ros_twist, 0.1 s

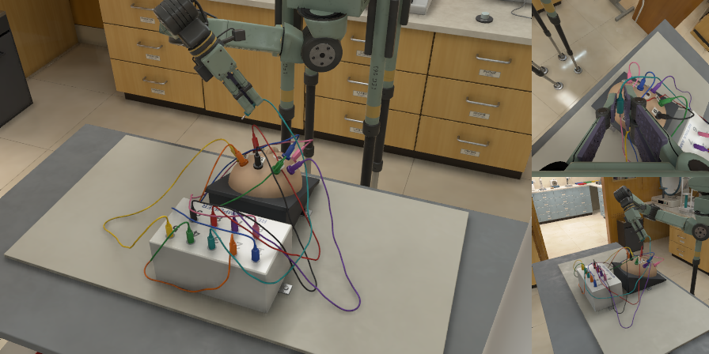R 627 -41 231, -17 56 -81, 73 62 28, 11. Base. Camera 1649 409 896, -73 -30 -62, -37 93 -2

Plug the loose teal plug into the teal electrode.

twist: {linear: {x: -0.121, y: -0.081, z: -0.008}, angular: {x: 1.03, y: -0.18, z: 0.64}}
gripper: {position: 0.000}
cmd_vel: {linear: {x: 0.000, y: 0.000}, angular: {z: 0.00}}
